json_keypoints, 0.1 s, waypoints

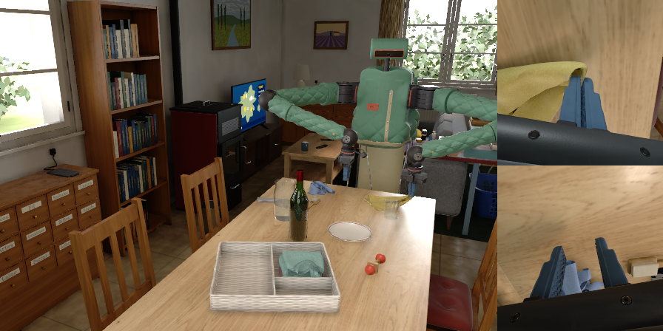R 622 -76 123, 0 0 -100, 100 0 0, 36. L 561 240 57, 0 0 -100, 35 94 0, 2. Base. Camera 2655 321 811, -87 -40 -30, -42 91 0
{"right": {"points": [622.2, -76.0, 242.8, 594.5, -76.0, 122.8, 650.1, -76.1, 122.8]}, "left": {"points": [561.1, 239.9, 177.3, 564.8, 250.7, 57.4, 557.1, 230.0, 57.3]}, "base": [0.0, 0.0, 0.000]}

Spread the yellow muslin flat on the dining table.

{"right": {"points": [622.9, -75.4, 242.6, 595.4, -75.0, 122.5, 651.0, -75.1, 122.6]}, "left": {"points": [560.4, 241.3, 177.0, 563.7, 251.1, 57.0, 556.7, 232.3, 57.0]}}
